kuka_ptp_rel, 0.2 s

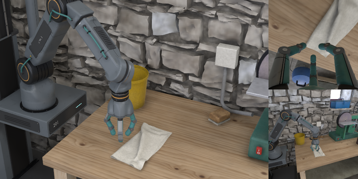R joints 16 31 97 -16 60 -29, 544 -139 86, 0 0 -100, 100 -5 0, 39, tips 0 -31 147, 22 13 147, -22 13 147. Torso joints 320. Camera 1180 -1267 969, -40 78 -48, 89 46 0

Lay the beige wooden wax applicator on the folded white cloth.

GRIP(44.2)
SET_thumb({thumb_x 0.0, thumb_y -7.5, thumb_z 0.8})
